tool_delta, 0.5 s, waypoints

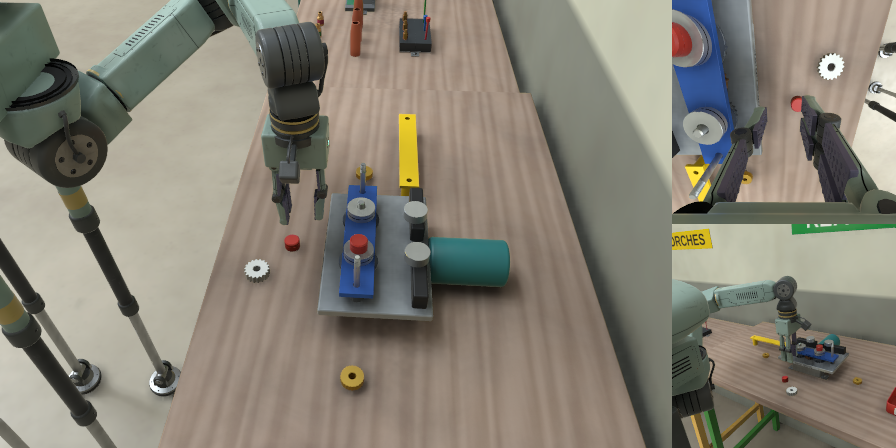R -58 561 595, 0 100 0, -100 0 7, 37. Base. Camera 670, -1 71 71, 100 1 0

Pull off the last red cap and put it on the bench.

R561424454500500500500 B500500500
